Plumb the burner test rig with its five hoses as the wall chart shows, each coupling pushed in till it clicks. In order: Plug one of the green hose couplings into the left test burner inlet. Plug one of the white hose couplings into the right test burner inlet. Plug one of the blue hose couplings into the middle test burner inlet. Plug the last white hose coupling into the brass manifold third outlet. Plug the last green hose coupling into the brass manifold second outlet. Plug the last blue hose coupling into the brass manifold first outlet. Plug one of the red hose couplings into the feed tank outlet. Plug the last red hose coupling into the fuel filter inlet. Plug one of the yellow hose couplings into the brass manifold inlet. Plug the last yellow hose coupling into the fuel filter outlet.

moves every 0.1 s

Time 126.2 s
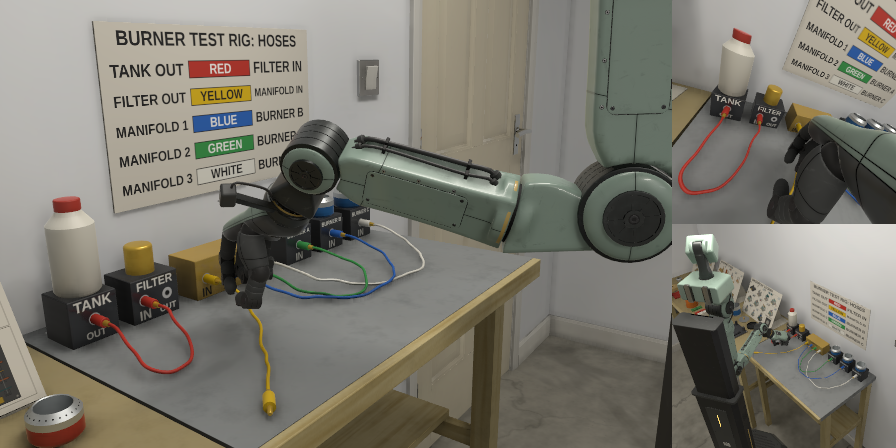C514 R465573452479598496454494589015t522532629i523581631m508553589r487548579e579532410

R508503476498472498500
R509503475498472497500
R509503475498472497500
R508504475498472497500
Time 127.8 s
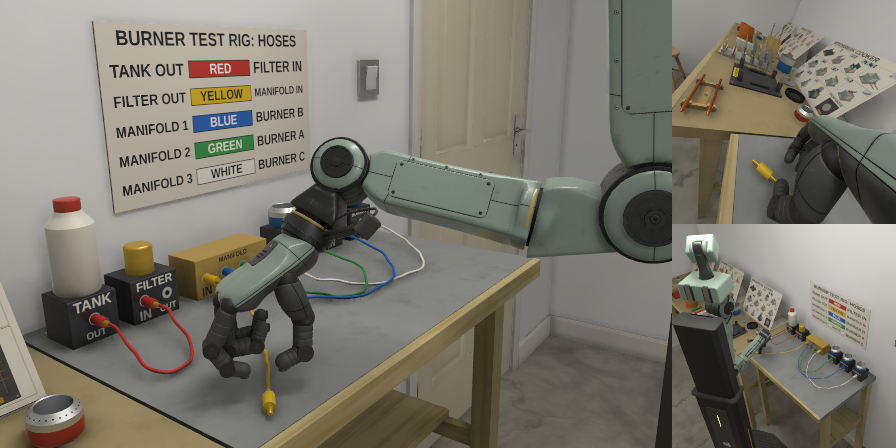C514 R478582413504599486406499465015t522532629i523581631m508553589r487548579e583532408

hold
hold
hold
R501501496499498500500t500499500
R503504491499495500500
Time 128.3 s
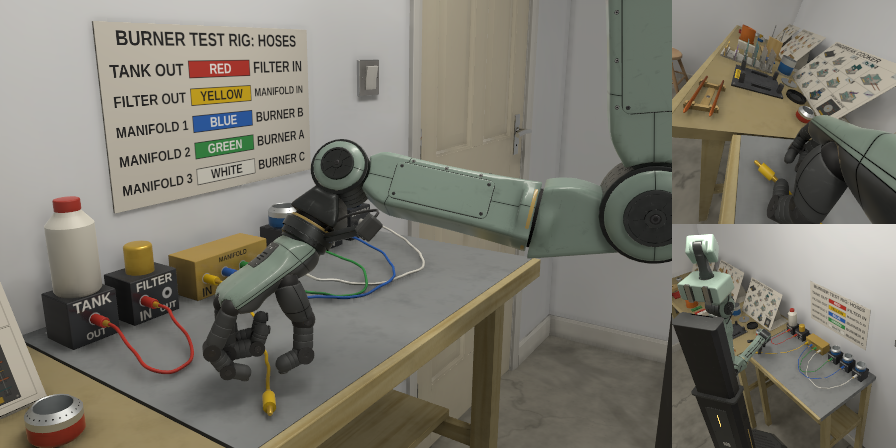C514 R478582412504599485407498463015t522532629i523581631m508553589r487548579e583532408

R504510488500494500500
R504514489500495500500
R502513493500497500500
R501511498
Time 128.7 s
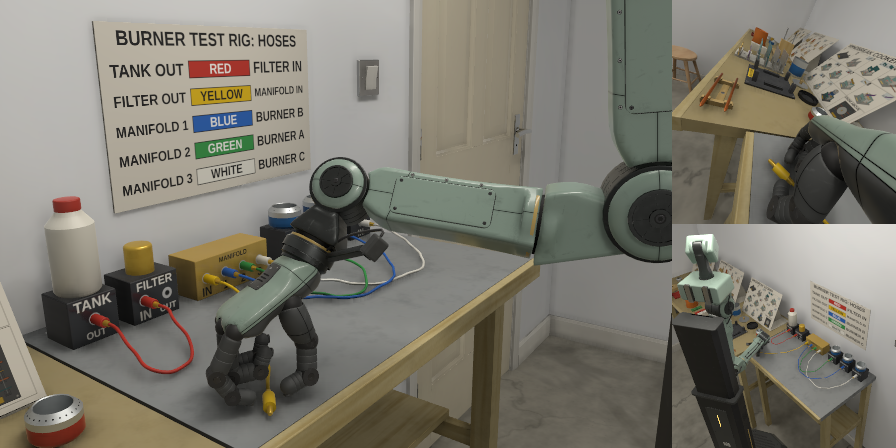C514 R480588408505599485410499457016t522531629i523581631m508553589r487548579e584532408

R500507500
R500504500
hold
R500500500
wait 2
Rt500504500i500496500
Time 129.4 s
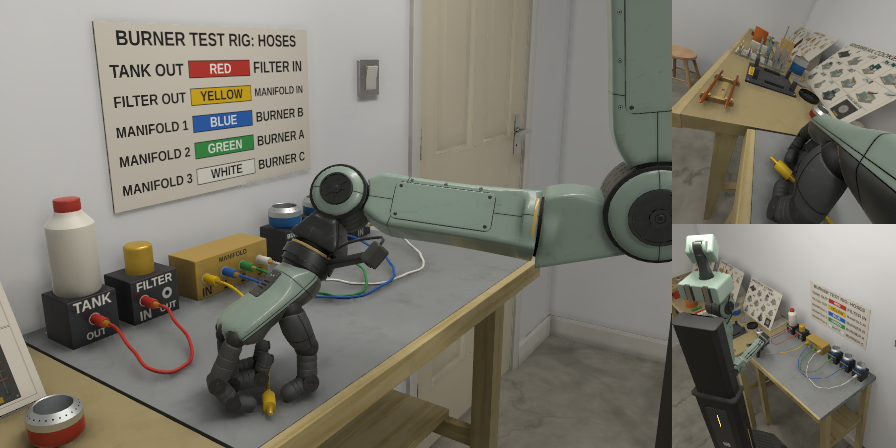C514 R480589408505599485410498457016t522531629i523581631m508553589r487548579e584532408

Rt500505500i501495500
Ri501495500
R500500500499501500500t500503500i501495500
Ri500495500
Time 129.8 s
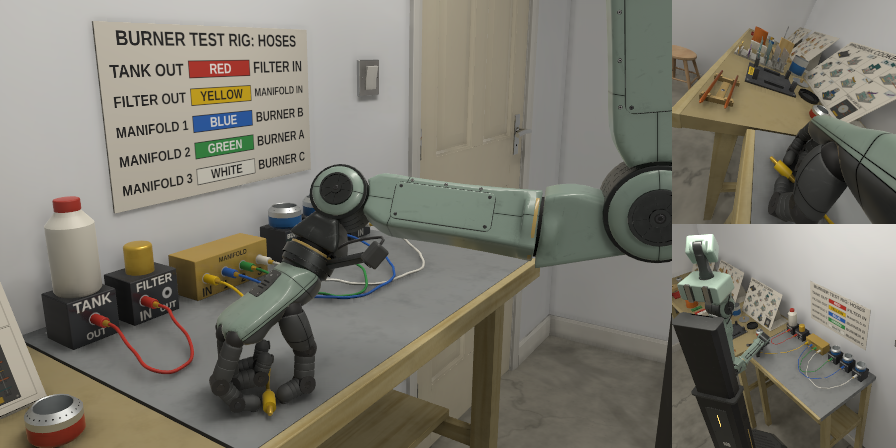C514 R480589408505599485409498458008t522536629i524575631m508553589r487548579e584532408

R500500500500501500500t500502500i500495500
Rt500502500i501495500
Rt500503500i501495500
Rt500503498i501496498
